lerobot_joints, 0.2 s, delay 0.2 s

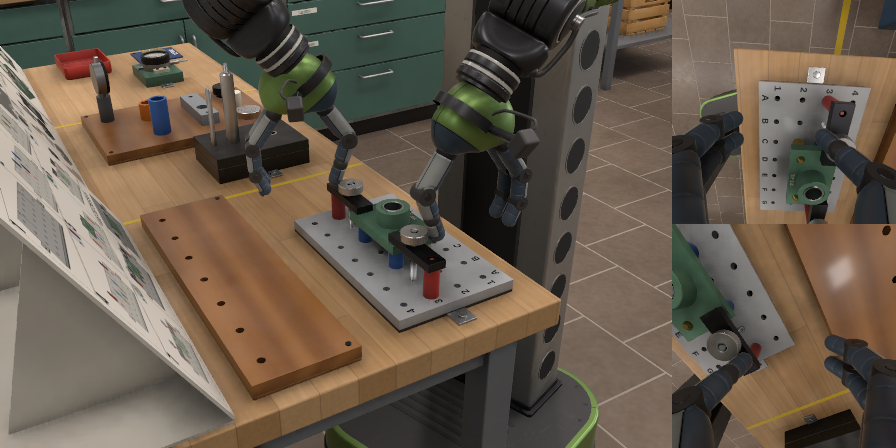R joints -26 12 79 38 -105 73, 439 28 85, 0 0 -100, 75 -66 0, 71, tips 0 -40 145, 12 48 147, -12 48 147. L joints 11 -19 111 23 -59 143, 400 245 83, 0 0 -100, 94 -35 -1, 70, tips 0 39 145, 12 -48 147, -12 -48 147. Torso joints 816. Base. Camera 1001 628 468, -63 -61 -48, -68 73 -3
{"right_j1.pos": -26.3, "right_j2.pos": 12.0, "right_j3.pos": 79.2, "right_j4.pos": 37.9, "right_j5.pos": -105.1, "right_j6.pos": 73.0, "right_grip.pos": 56, "right_thumb_x.pos": 0.0, "right_thumb_y.pos": -40.5, "right_thumb_z.pos": 145.3, "right_index_x.pos": 11.5, "right_index_y.pos": 47.8, "right_index_z.pos": 146.9, "right_middle_x.pos": -11.5, "right_middle_y.pos": 47.8, "right_middle_z.pos": 146.7, "left_j1.pos": 10.8, "left_j2.pos": -18.8, "left_j3.pos": 111.1, "left_j4.pos": 22.8, "left_j5.pos": -59.0, "left_j6.pos": 142.5, "left_grip.pos": 56, "left_thumb_x.pos": 0.0, "left_thumb_y.pos": 39.3, "left_thumb_z.pos": 145.2, "left_index_x.pos": 11.5, "left_index_y.pos": -48.0, "left_index_z.pos": 146.8, "left_middle_x.pos": -11.5, "left_middle_y.pos": -47.8, "left_middle_z.pos": 146.6, "t1.pos": 815.9, "forward.pos": 0.0, "left.pos": 0.0, "turn_left.pos": 0.0}

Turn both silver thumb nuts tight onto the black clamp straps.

{"right_j1.pos": -29.4, "right_j2.pos": 12.0, "right_j3.pos": 78.9, "right_j4.pos": 38.5, "right_j5.pos": -103.3, "right_j6.pos": 75.2, "right_grip.pos": 67, "right_thumb_x.pos": 0.0, "right_thumb_y.pos": -53.1, "right_thumb_z.pos": 145.6, "right_index_x.pos": 11.5, "right_index_y.pos": 47.5, "right_index_z.pos": 146.7, "right_middle_x.pos": -11.5, "right_middle_y.pos": 48.5, "right_middle_z.pos": 146.2, "left_j1.pos": 7.7, "left_j2.pos": -15.7, "left_j3.pos": 108.6, "left_j4.pos": 20.6, "left_j5.pos": -58.3, "left_j6.pos": 146.3, "left_grip.pos": 69, "left_thumb_x.pos": 0.0, "left_thumb_y.pos": 55.9, "left_thumb_z.pos": 145.4, "left_index_x.pos": 11.5, "left_index_y.pos": -48.4, "left_index_z.pos": 146.8, "left_middle_x.pos": -11.5, "left_middle_y.pos": -48.5, "left_middle_z.pos": 146.4, "t1.pos": 815.9, "forward.pos": -0.1, "left.pos": 0.1, "turn_left.pos": 0.0}
